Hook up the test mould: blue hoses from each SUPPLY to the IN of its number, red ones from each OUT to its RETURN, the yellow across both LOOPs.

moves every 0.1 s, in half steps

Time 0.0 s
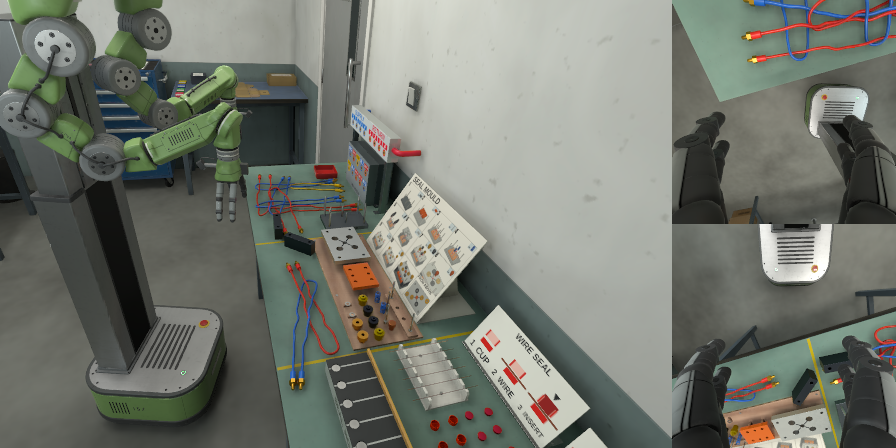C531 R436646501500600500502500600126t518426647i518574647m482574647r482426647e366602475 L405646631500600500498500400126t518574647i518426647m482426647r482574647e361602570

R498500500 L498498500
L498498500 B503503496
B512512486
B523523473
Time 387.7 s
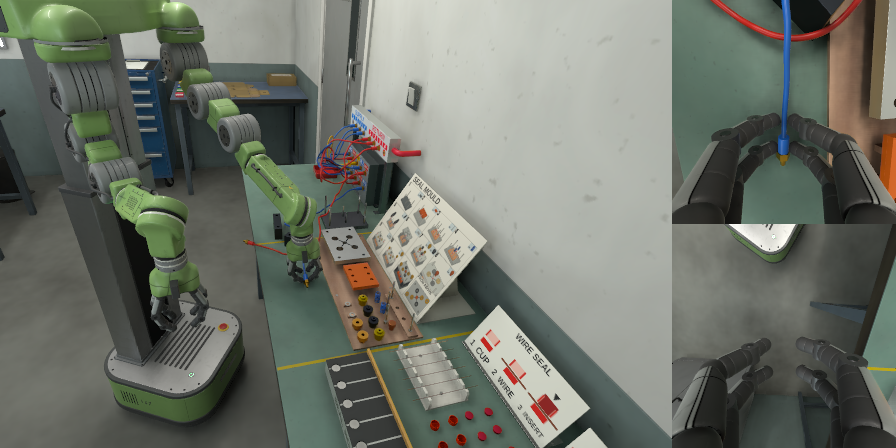C531 R431662401500600500593500536027t518479647i518521646m482522646r482479646e380609458 L493688476506598521598490519008t518511647i518488647m482486647r482514647e441595515

Lt500494500i500506500m500501500
Lt500494499i500506499m500501499
Lt500493499i500508499r500499499
Lt500496498i500504498m500503499r500496499
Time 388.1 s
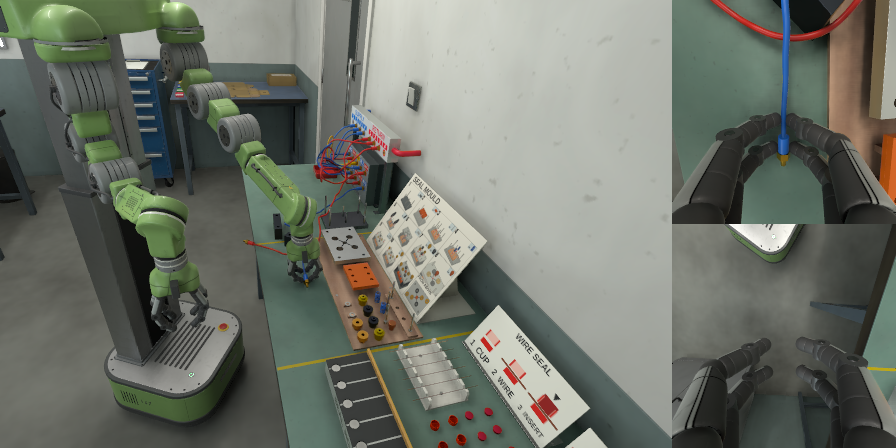C531 R431662401500600500593500536027t518479647i518521646m482522646r482479646e380609458 L493688476506598521598490519003t518509648i518490648m482486647r482514647e441595515

Lt500485493i500520490m500519492r500481492
Lt500475486i500534479m500533483r500467482
Lt500469481i500542471m500540475r500460474
L498494504t500473483i500538475m500535479r500464478e500504504
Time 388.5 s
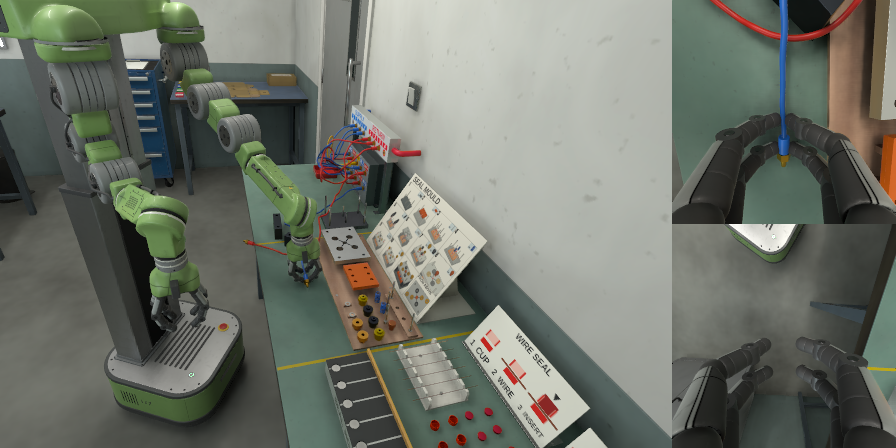C531 R431662401500600500593500536027t518479647i518521646m482522646r482479646e380609458 L493688476506598521598490519002t518507648i518489648m482489646r482512647e441595515

L496480504t500479488i500530483m500526486r500473485e491524509
Re502506496 L496466506t500484493i500523489m500519492r500480491e485530515
L495454508t500483491i500525487m500521490r500478489
L495446510t500480489i500529484m500525487r500474486
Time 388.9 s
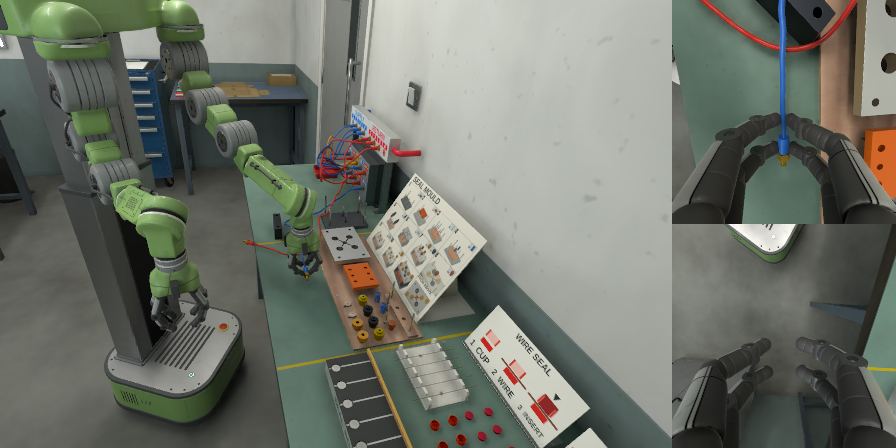C531 R431662401500600500593500536027t518479647i518521646m482522646r482479646e380610458 L492680476506598520598490519002t518508648i518490648m482488647r482512647e438601518

L497442510t500477487i500533481m500529484r500470483
L497444508t500475485i500536478m500532481r500467480
L498456506t500472483i500539474m500535478r500464477
L498470504t500470481i500542471m500538475r500461474
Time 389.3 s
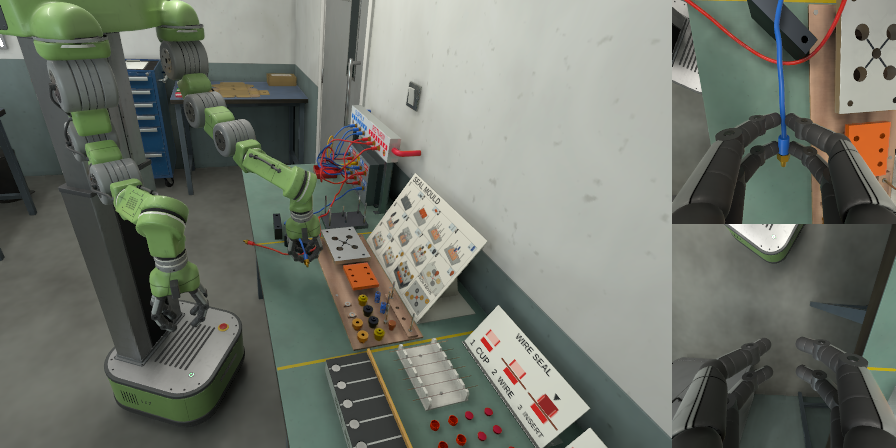C531 R431662401500600500593500536027t518479647i518521646m482522646r482479646e380610458 L492670477506598520598490519002t518507647i518490648m482489646r482512647e436601521

L498482504t500473484i500538475m500534479r500465478
Lt500479489i500530484m500526487r500473486
Lt500484492i500523489m500519491r500480491
hold
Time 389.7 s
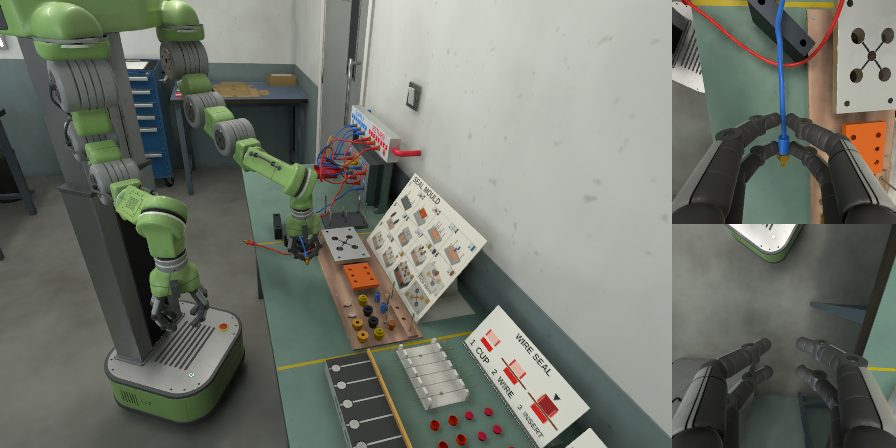C531 R431662401500600500593500536027t518479647i518521646m482522646r482479646e380610458 L492668477506598521598490519002t518508648i518490648m482489646r482512647e436600521

R498496502
R498486502e502502498 L498488504e504478496
R498470502e502472498 L498470504e504460496
R500456502e502450498 L498454502500502500500e504452496
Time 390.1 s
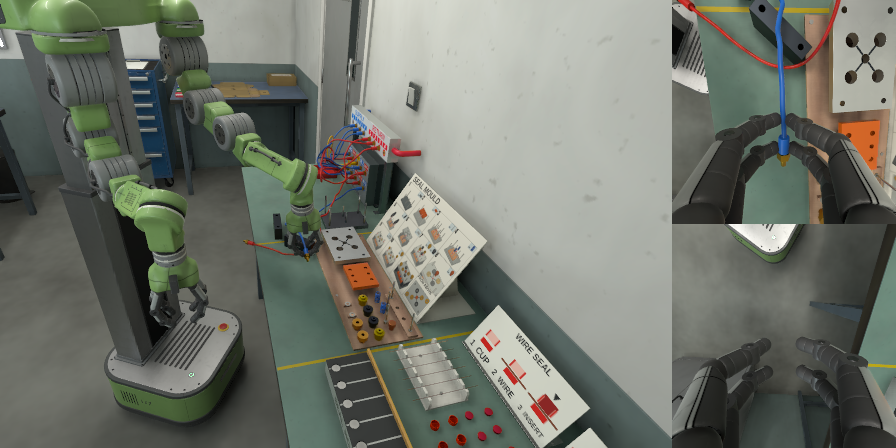C531 R431658401500600500593500536027t518479647i518521646m482522646r482479646e380607458 L492664477506598521598490519002t518508648i518490648m482488646r482512647e436596521

R498452504e502448498 L498450502e502448496
R498452504e502452498 L498452504500500500500e502450496
R498462502e502462498 L498462504e502460498
R498478502e502478498 L498478502e502478498
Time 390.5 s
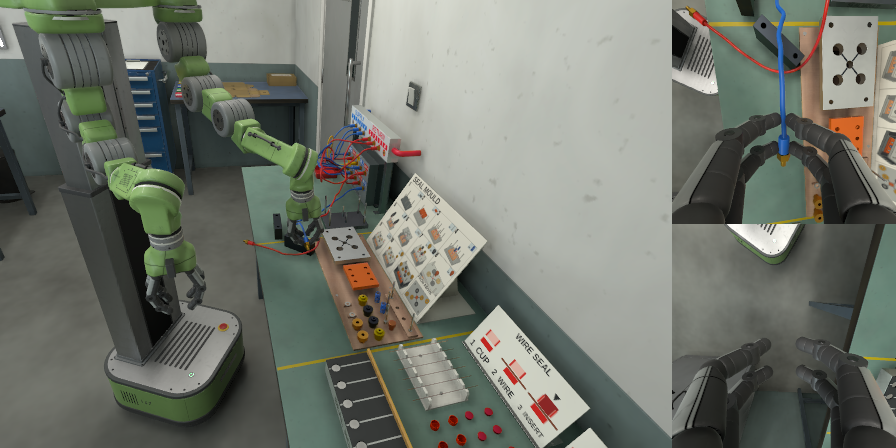C531 R431649401500600500593500536027t518479647i518521646m482522646r482479646e380597458 L492655477506598521598490519002t518508648i518490648m482488646r482512647e436586521

Le502494498
hold
hold
hold
hold
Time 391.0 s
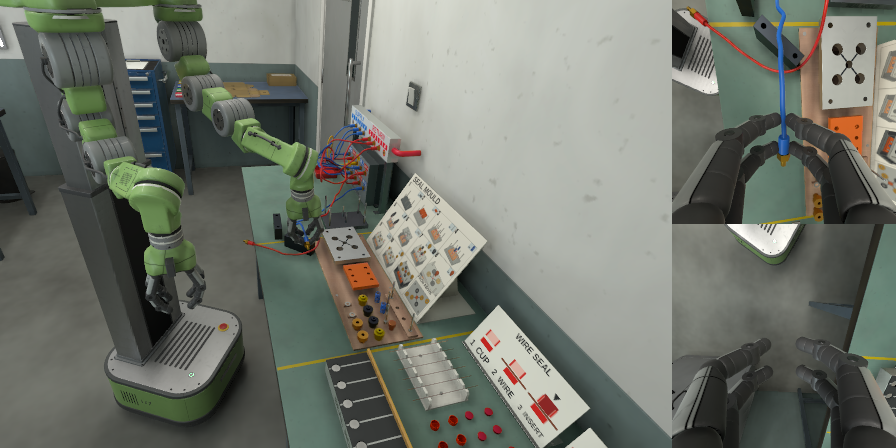C531 R431649401500600500593500536027t518479647i518521646m482522646r482479646e380596458 L492655477506598521598490519002t518508648i518490648m482488646r482512647e436586521

L498496504 B500504500
B501517500
B501532500
B501541499
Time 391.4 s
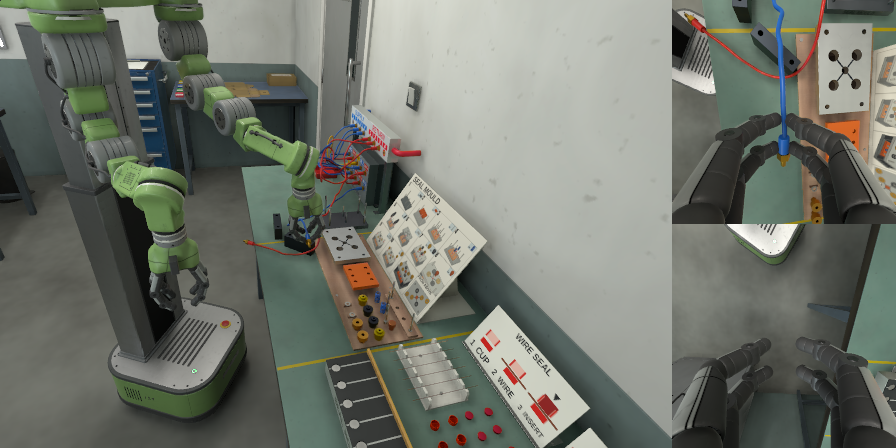C531 R433650406500600501593499536027t518479647i518521646m482522646r482479646e382596465 L494655482506597522598490518002t518508648i518490648m482488646r482512647e438586528

B501539500
B501528500
hold
hold
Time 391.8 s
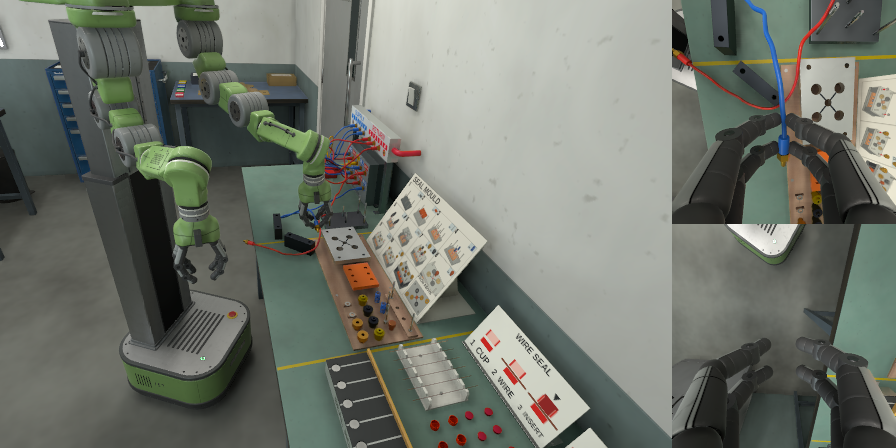C531 R437647423500600499593501536027t518479647i518521646m482522646r482479646e385596477 L498654500505598520598491519002t518508648i518490648m482488646r482512647e441586539

hold
hold
hold
hold
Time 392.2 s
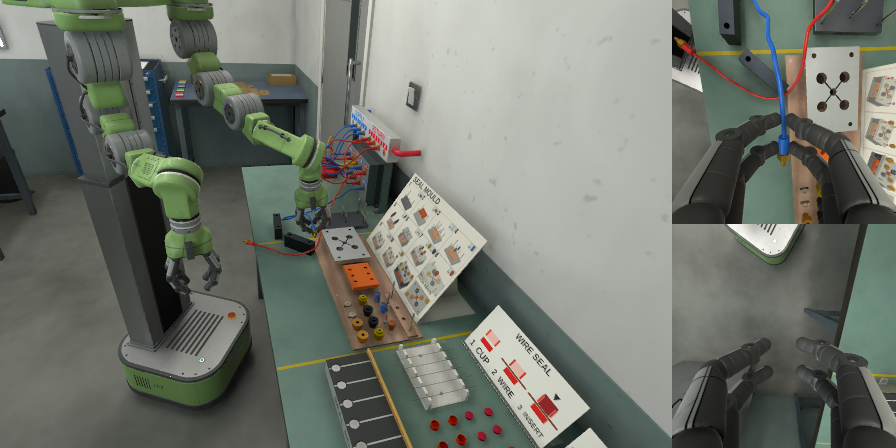C531 R435650417500600501593499535027t518479647i518521646m482522646r482479646e385596476 L497655493506597522598490518002t518508648i518490648m482488646r482512647e441586538

hold
hold
hold
R497502492
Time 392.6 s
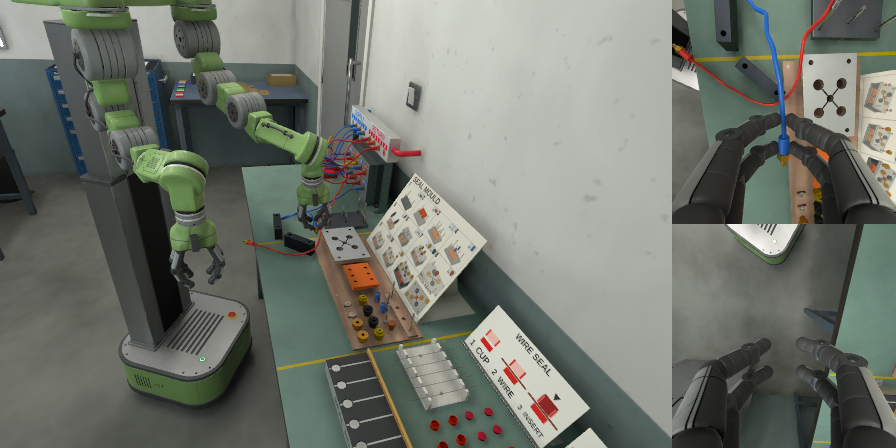C531 R436648420500600500593500536027t518479647i518521646m482522646r482479646e385596476 L498655496506598521598490519002t518508648i518490648m482488646r482512647e441586539

L496498498
R498498504
L499496512
R499496508 L496492530498498500500
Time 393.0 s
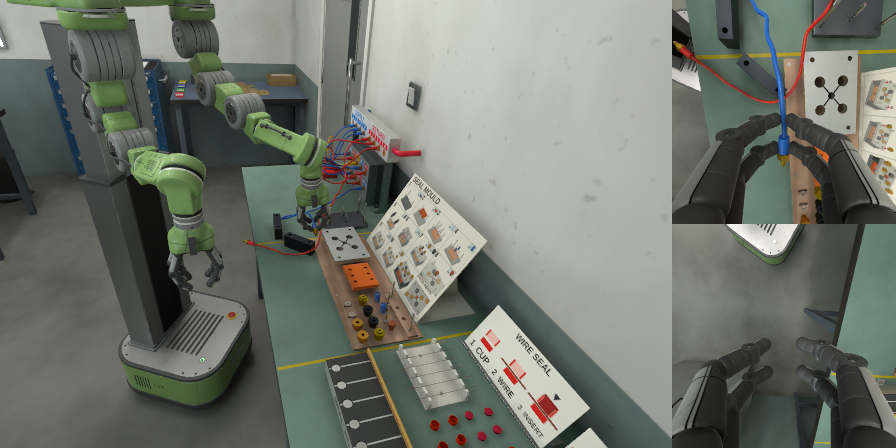C531 R436649419500600500593500536027t518479647i518521646m482522646r482479646e385596476 L497654495506598521598490518002t518508648i518490648m482488646r482512647e441586539

L489488547496494502500
L484482567494492502500t500482491i500526487m500522490r500477489
L481476583492490501500t500479489i500530484m500526487r500473486
L480474591492490503500t500477487i500533481m500530484r500469483
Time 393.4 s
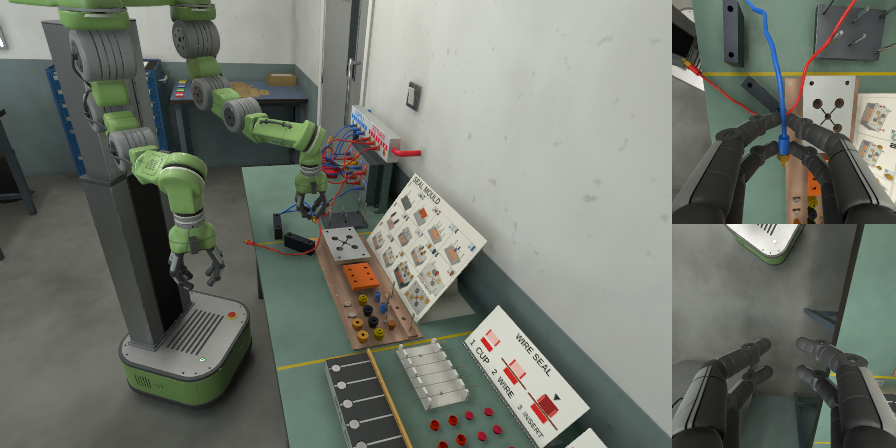C531 R436649419500600500593500536027t518479647i518521646m482522646r482479646e385596476 L495652507504598517597491523002t518508648i518490648m482488646r482512647e435593551

L480474595492490503500t500474484i500537477m500533480r500466479
L482476597492488503500t500472482i500540473m500536477r500463476
L488476595492486503500t500470481i500542471m500538475r500461474
L496472594494478504500
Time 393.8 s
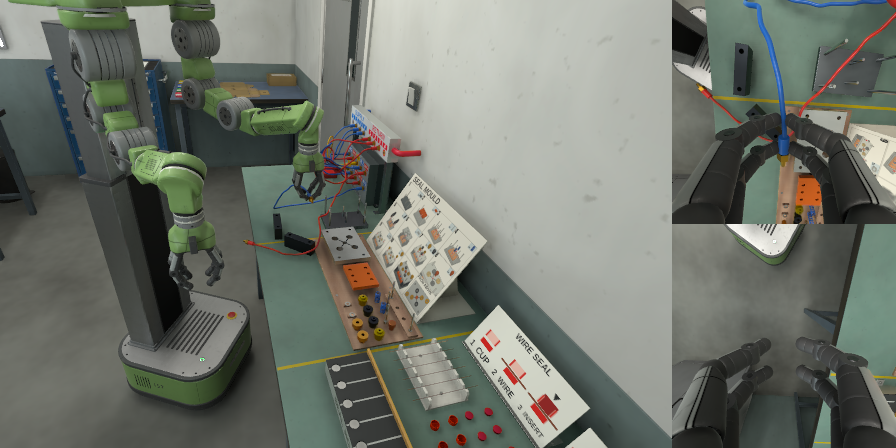C531 R436649419500600500593500536027t518479647i518521646m482522646r482479646e385596476 L491646527502600510595495532002t518507647i518490648m482489646r482512647e427597566

L504472594496470502500
L510470593498464502500
L514470593498462502500
L516470593498464500500
